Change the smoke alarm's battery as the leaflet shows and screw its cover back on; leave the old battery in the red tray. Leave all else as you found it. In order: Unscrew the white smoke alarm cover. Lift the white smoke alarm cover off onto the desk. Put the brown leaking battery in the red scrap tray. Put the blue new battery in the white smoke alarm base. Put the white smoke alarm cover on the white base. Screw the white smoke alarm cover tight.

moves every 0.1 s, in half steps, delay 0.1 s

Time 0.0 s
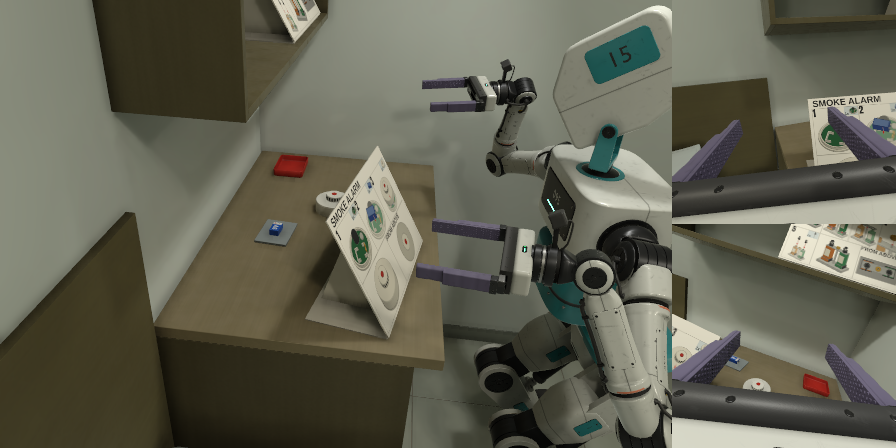C530 R565611624400507497496486599128e640673660 L542626454406507533533493594128e637685407

hold
R500494500 L500494500
R500482500e500480500 L500482500e500482500
R500466500e500466500 L500466500e500466500
R500454500e500452503 L500454500e498454497
R500452500e502450506 L500454500e496452495
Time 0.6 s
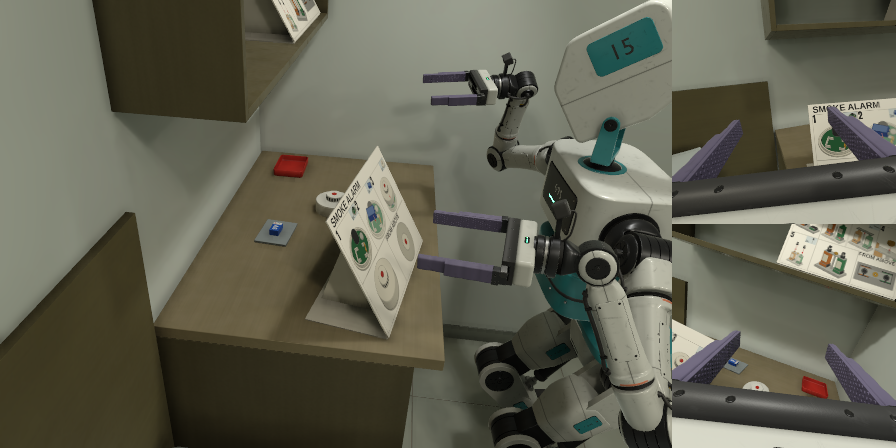C530 R565606624400507497496486599128e640669660 L542620454406507533533493594128e637680406

R500458500e501458502 L500458500e499458498
R500462500e500462500 L500460500e500462500
R500464500e499466498 L500464500e501464502
R500474500e497478492 L500476500e506476508
Re499494491 L500490500e506492508
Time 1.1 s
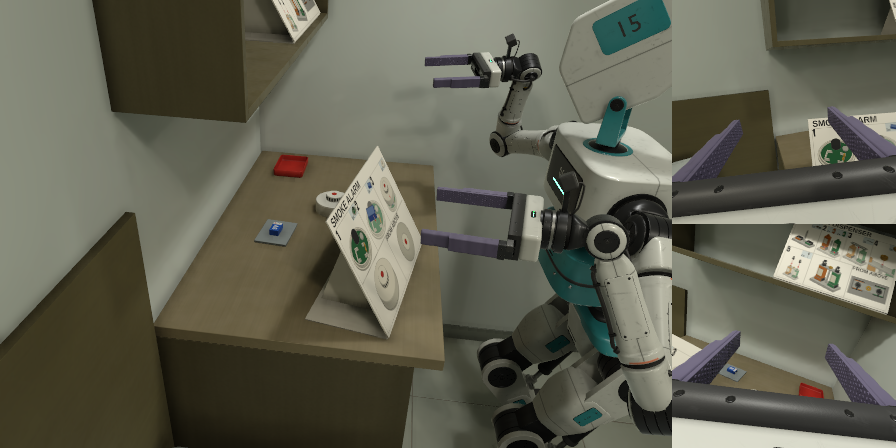C530 R565594624400507497496486599128e640657661 L542609454406507533533493594128e636668405

R500500500
hold
hold
hold
B501500502
B509500513
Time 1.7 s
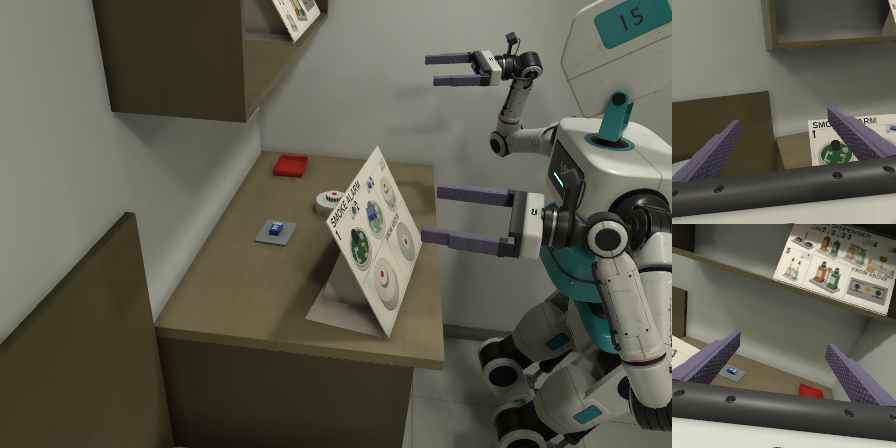C530 R565594624400507497496486599128e640656660 L542608454406507533533493594128e637667407

B520501530
R493502497 L496504498 B531501546
B538502557
L499500498 B541502561
R499500498 B539502557
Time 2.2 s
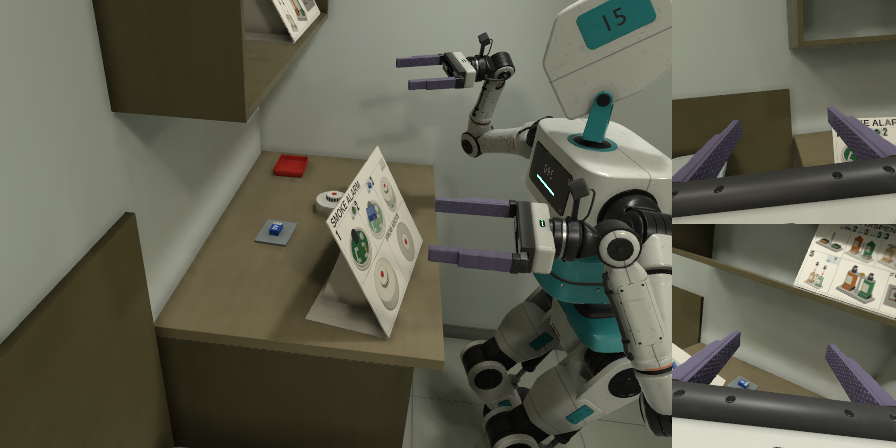C530 R537594607402507482481486597128e600656652 L541608435402507518517493598128e643667403

B532501548
L503498501 B522501534
B510501516
R505498502 L501498504
hold
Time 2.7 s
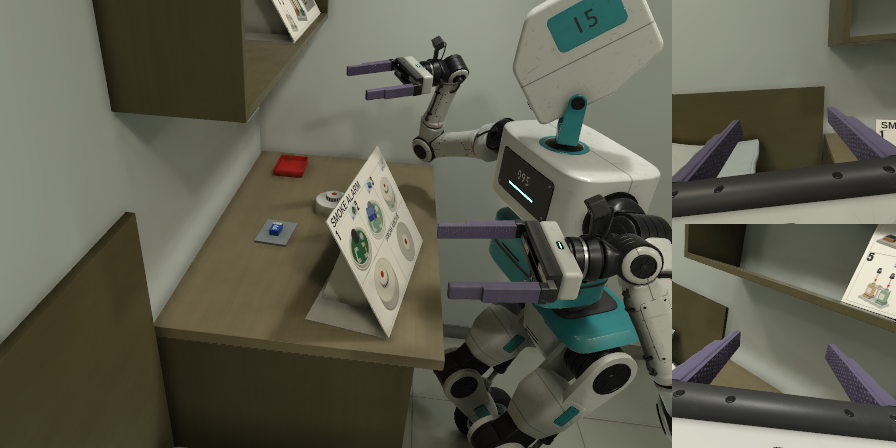C530 R515594588405507469468486594128e577656644 L542608418400507505504492600128e646667400

R501500502
hold
hold
L500500500
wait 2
R475508494483502487460
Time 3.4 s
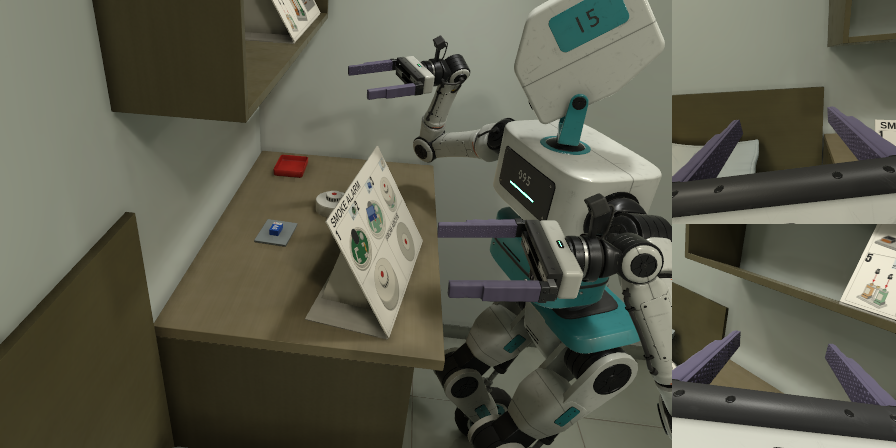C530 R516594589405507469468486594128e577656644 L542608419400507505505493600128e646667400

R445516488462506471460
R427528485444510456460
R419540488432516445500e466458493
R424550495429524442461e451474475
R434560500432530439500e444486462
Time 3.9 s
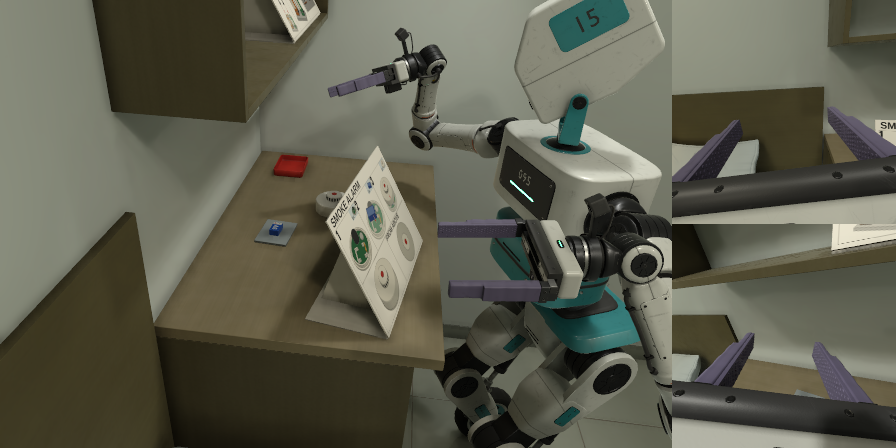C530 R499601586409528471483539590088e573647645 L542608419400507505504493600128e646667400

R448568508436534438500
R460574512440540438500e472484480
R475582519447548438500e495472504
R489588529450552437500e508464516
R500594536457556439500e517464524
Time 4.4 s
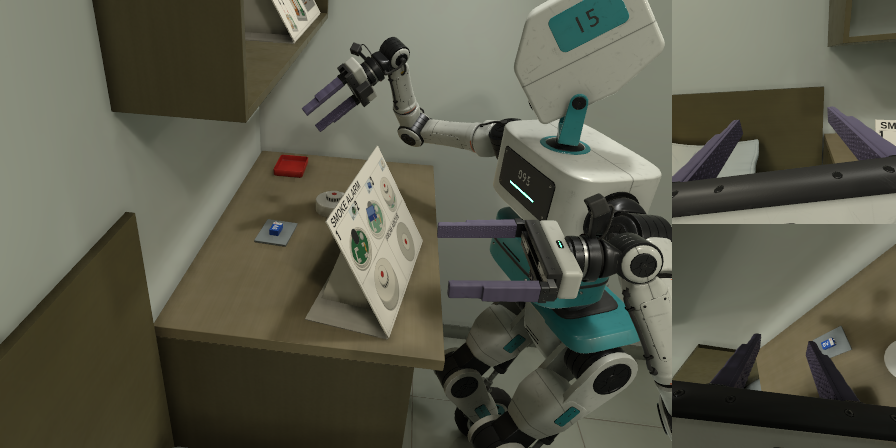C530 R487625591430567477555572542068e564639640 L542608419400507505505493600128e646667401

R511598543464560440500e515472520
R520598546471564442500e513482514
R530600549476564443500e513486512
R537602553483564446500e513486512
R544602554492564448500e512492511
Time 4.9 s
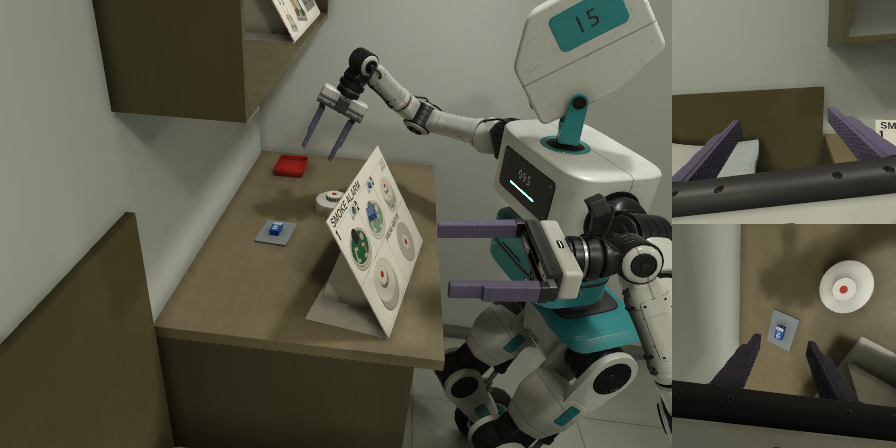C530 R492650602461591487592537484068e567634644 L542608419400507505505493600128e646667401

R549598555498562452500e512500509
R551594554502558457500
R543576544505546465500
R530552532507532476500
R516526516504516488500
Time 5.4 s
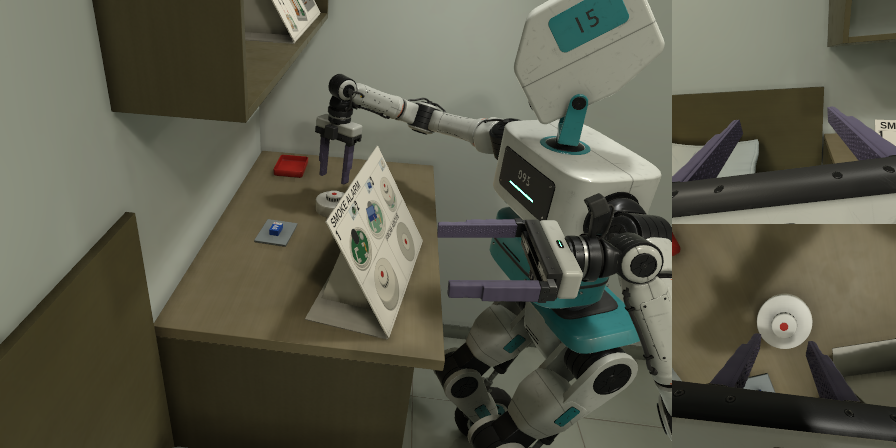C530 R505675617498600499577501436068e570636646 L542608419400507505505492600128e646667400

hold
hold
hold
hold
R496522501
R495544504
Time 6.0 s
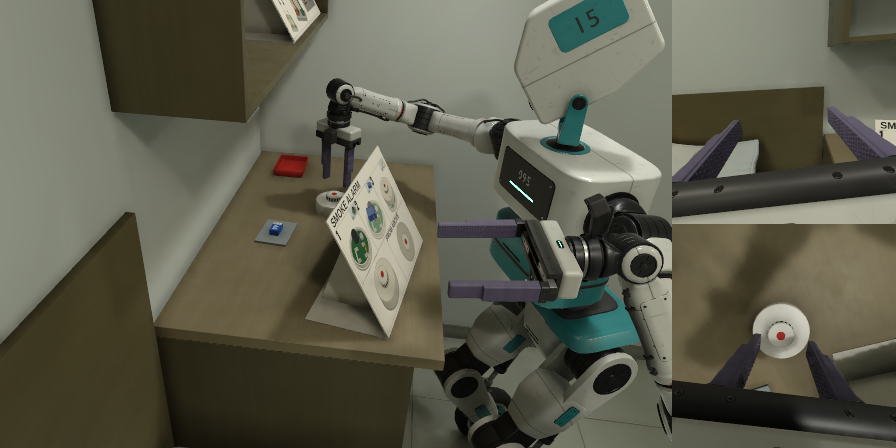C530 R506677617500600500576500434068e570636646 L542608419400507505505493600128e646667400

R496552506
R497550503
R498540501
R500528500500500500460
R500514500500500500460
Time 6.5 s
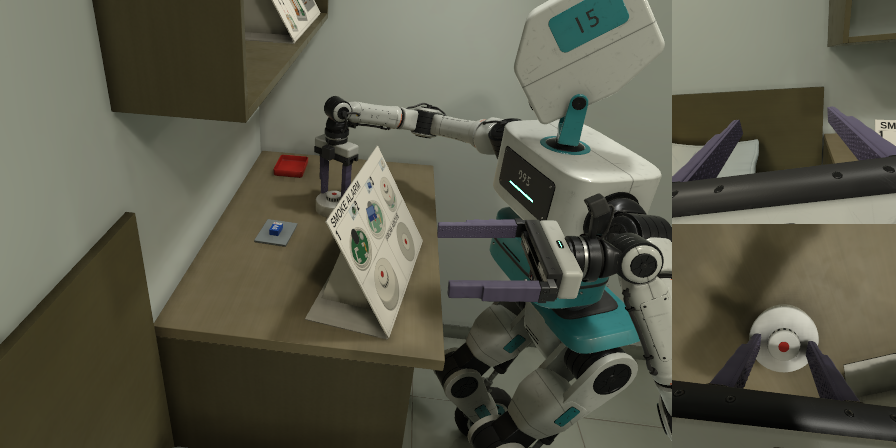C530 R505690618500600500576500435068e572639647 L542608419400507505505493600128e646667400

R500506500501500502460
hold
hold
R500500500500500500460
R500500500500500500490
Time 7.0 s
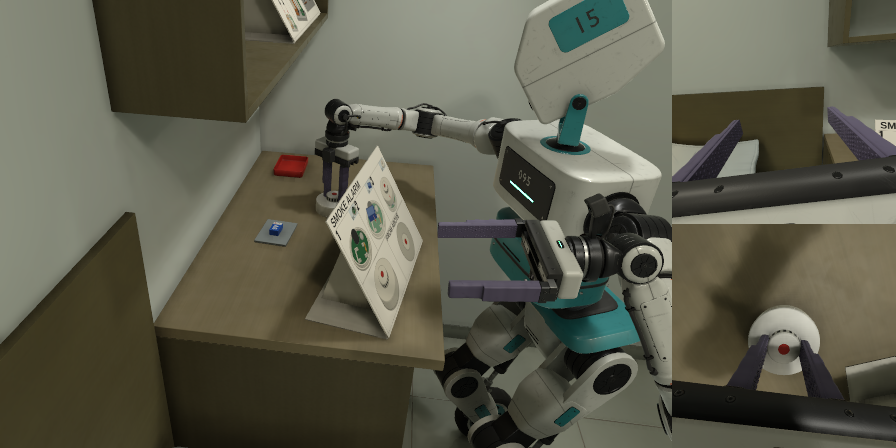C530 R505691618500600500576500435046e573639647 L542608419400507505505493600128e646667400

R500500500500500500490
R500500500500500500490
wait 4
R500502500
R500506500
hold
hold
R500518500
R500528500500496500500
R498530501500478500500
R498528501501452497500
R500526500502422499500
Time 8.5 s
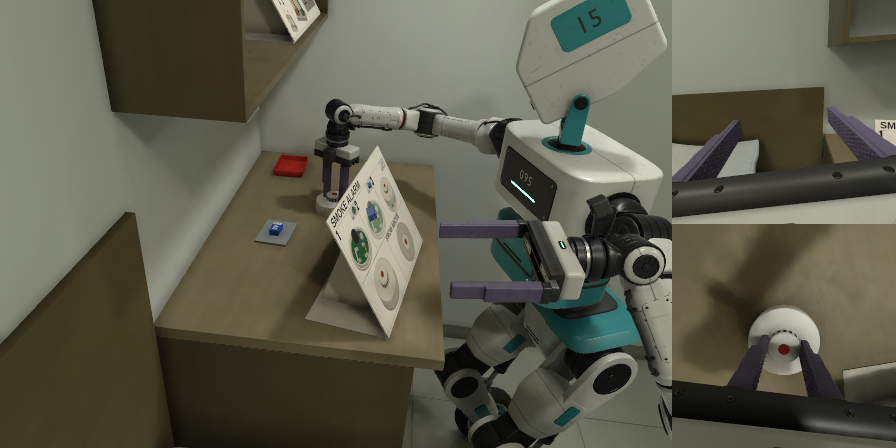C530 R505691618499600500582500443046e573639647 L542608419400507505505492600128e646667401

R500522500502396499500
R500518500502386499500
R500514500502388499500
R500514500500390500500
R500514500500390500500
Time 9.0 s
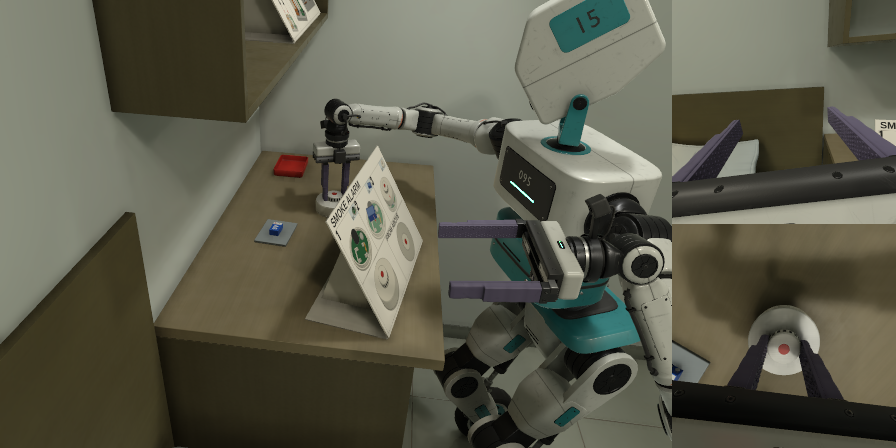C530 R505691618500600500589500546046e573638647 L542608419400507505505492600128e646667400

R500514500502388499500
R500512500500388500500
R500512500500390500500
R500512500502390499500
R500512500500390500500
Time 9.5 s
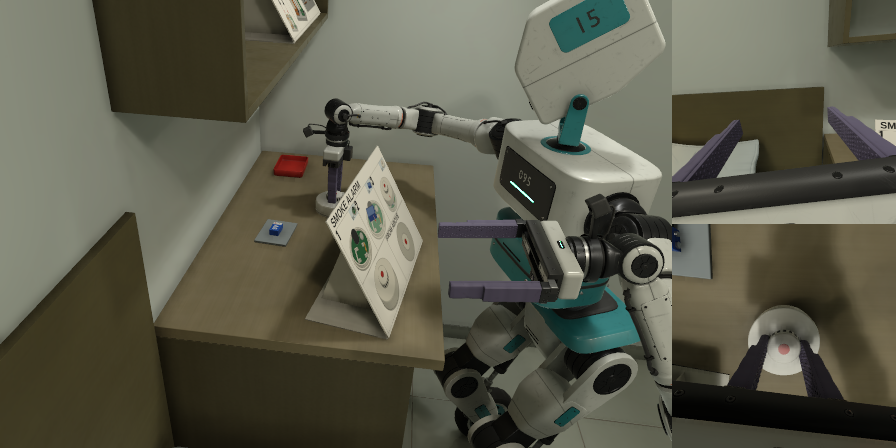C530 R505691618500600500514500599046e573638647 L542608419400507505505492600128e646667400

R501512502500390500500
R501512502502390499500
R501512502502390499500
R501512502502388499500
R501512502502388499500
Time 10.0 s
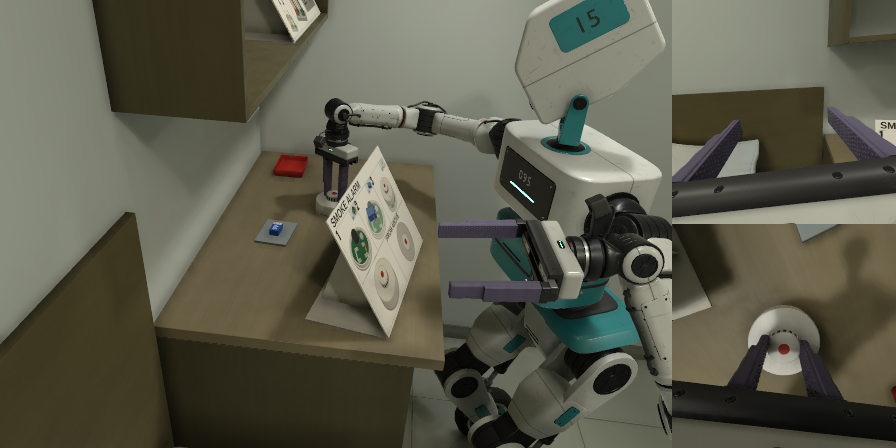C530 R505690618500600499415500553046e573637648 L542608419400507505505492600128e646667400

R501512502502390499500
R501512502502390499500
R501512502502390499500
R501512502501390502500
R501512502501390502500
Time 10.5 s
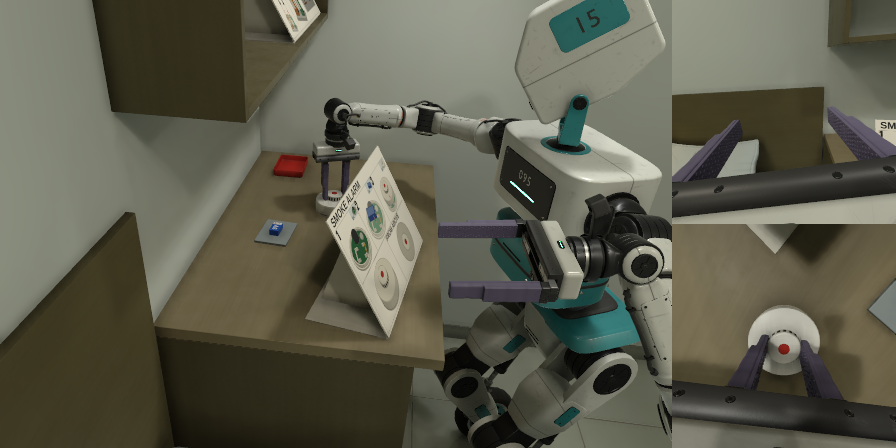C530 R505690618500600500412500453046e573637648 L542608419400507505505492600128e646667400

R498512501500390500500e503492503
R498512501500388500500
R501512502500388500500
R501512502500390500500
R501512502500398500514
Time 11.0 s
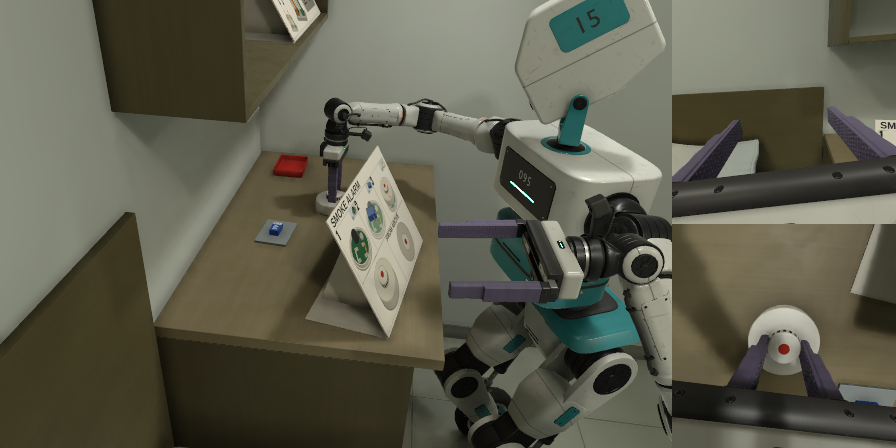C530 R505690618500600500487500401046e573635648 L542608419400507505505492600128e646667400

R500504500500436500500
R500498500500478500500
hold
R500498500500508500500
R500498500500548500500
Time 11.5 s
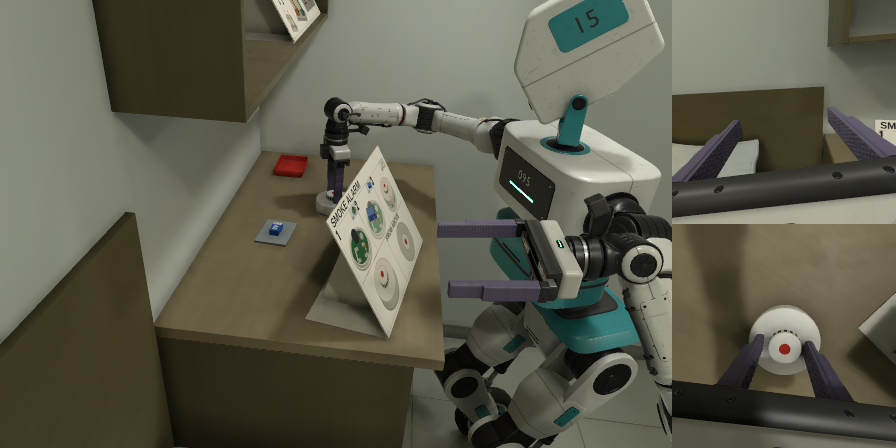C530 R505690618500600500525500403060e573635648 L542608419400507505505493600128e646667400

R498500501500592500500
R500500500500610500500
R500502500500608500500
R500502500500580500500
R500504500500548500460
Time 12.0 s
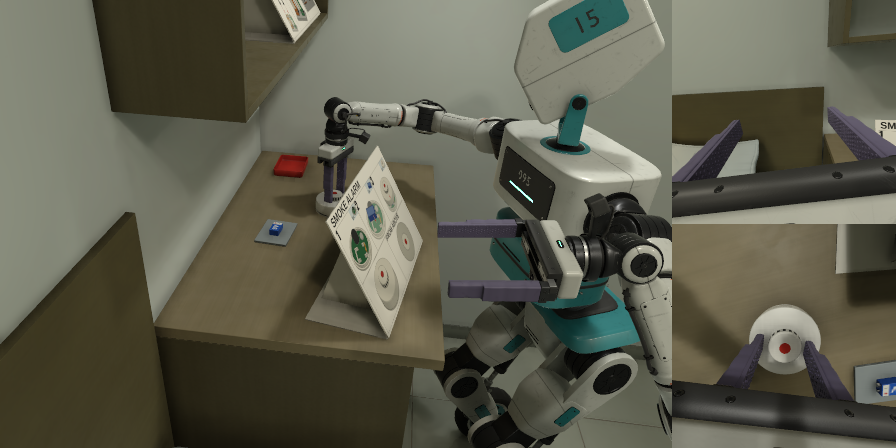C530 R505690618500600500443500418060e572636648 L542608419400507505505493600128e646667400

R500502500500522500460
R500502500500506500460
R500502500500500500460
R500502500500500500490
R500502500500500500490
R500502500500494500490
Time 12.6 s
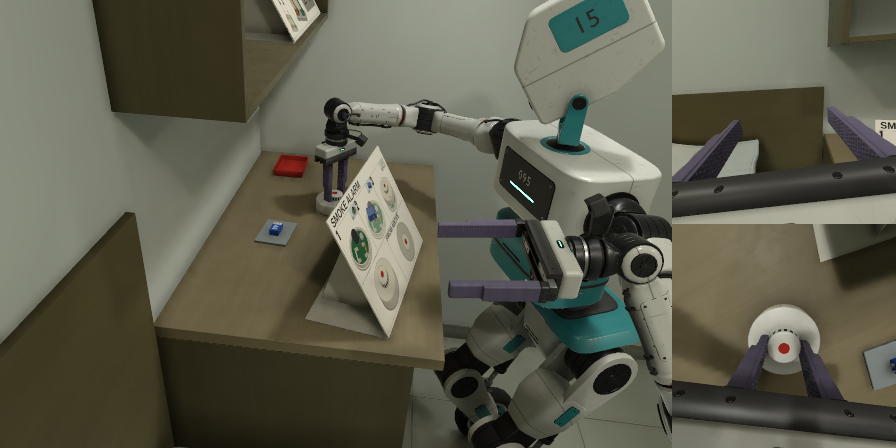C530 R505690618500600500431500427046e572636648 L542608419400507505505493600128e646667400

R500506500500462500500
R500512500500428500500
R500512500500414500500
R500512500500412500500
R500512500500412500500
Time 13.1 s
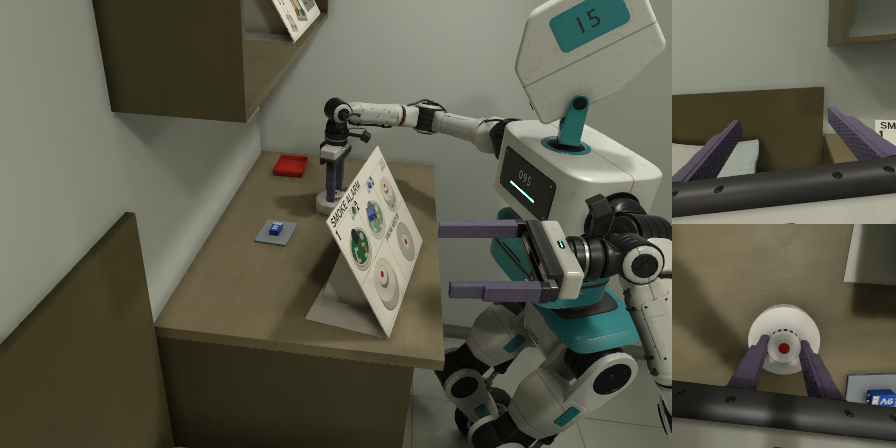C530 R505690618500600500470500405046e572636648 L542608419400507505505492600128e646667400

R501514502500418500500
R501514502500448500500
R501514502499480498500
hold
hold
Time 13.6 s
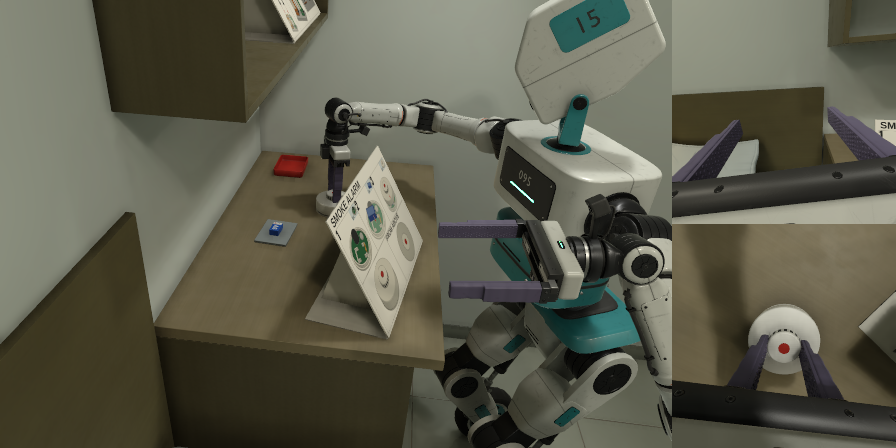C530 R505690618499600500525500403046e573636648 L542608419400507505505492600128e646667400

R501494502
R503476503500502500500
R516454503500514500500
R537446504500530500500
R571466509500558500500
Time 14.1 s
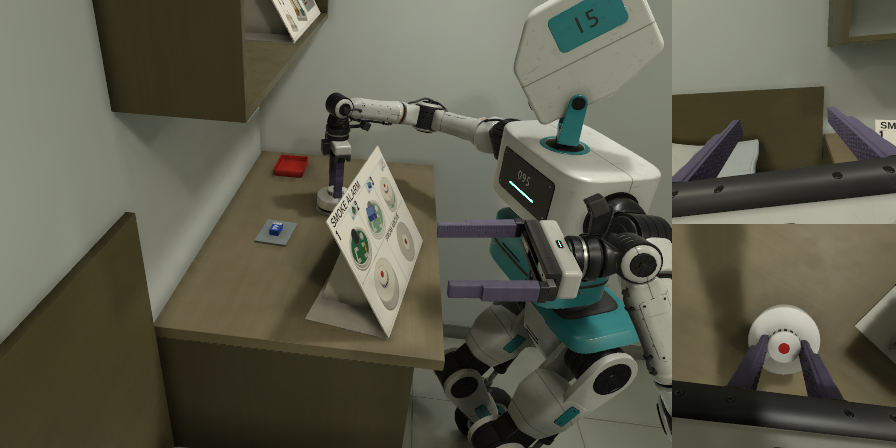C530 R506685619500600500521500402046e573634648 L542608419400507505505493600128e646667400

R600490514500582500500
R611502514497592499500
R606510514497594497500
R582532510497594497500
R553552505497590499500
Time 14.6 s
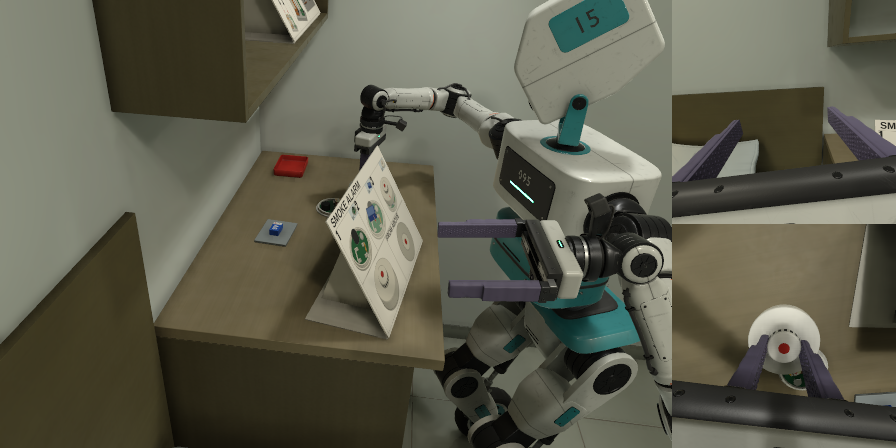C530 R534682622499600501442500419046e600622660 L542608419400507505505493600128e646667400

R524552502499564498500
R507542502500534500520
R500524500
R502506499500502500500
hold
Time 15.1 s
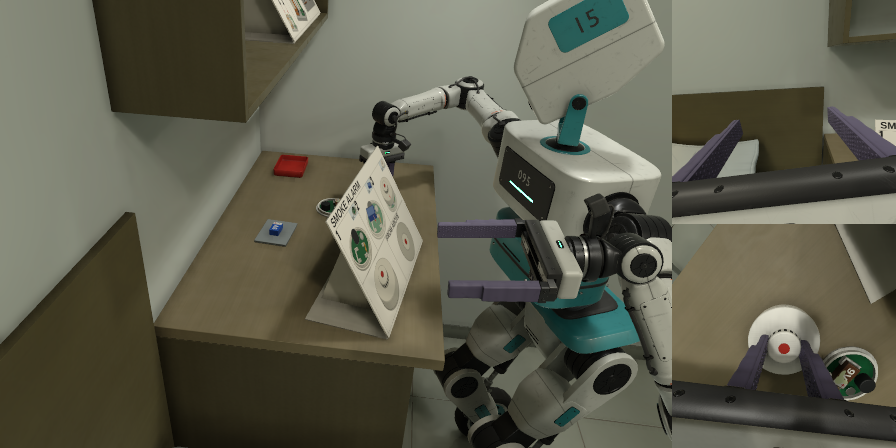C530 R538692623500600500414500449047e603620660 L542608419400507505505492600128e646667400

hold
hold
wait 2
R500484500500506500500
R496466501498514501500
R478456499489524500500
